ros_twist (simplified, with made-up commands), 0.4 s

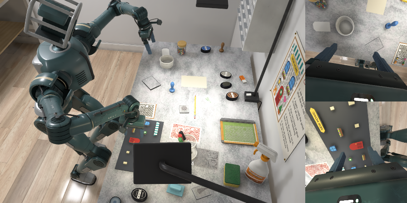R 428 -247 76, 0 0 -100, -100 1 0, 68. L 414 312 183, 27 0 -96, 0 -100 0, 110. Base. Camera 663 -948 1086, -13 67 -73, 98 18 -2

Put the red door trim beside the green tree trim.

right_twist: {linear: {x: 0.001, y: 0.001, z: -0.086}, angular: {x: 0.00, y: 0.00, z: 0.00}}
right_gripper: {position: 0.065}
left_twist: {linear: {x: 0.000, y: 0.000, z: 0.000}, angular: {x: 0.00, y: 0.00, z: 0.00}}
left_gripper: {position: 0.110}
cmd_vel: {linear: {x: 0.000, y: 0.000}, angular: {z: 0.000}}
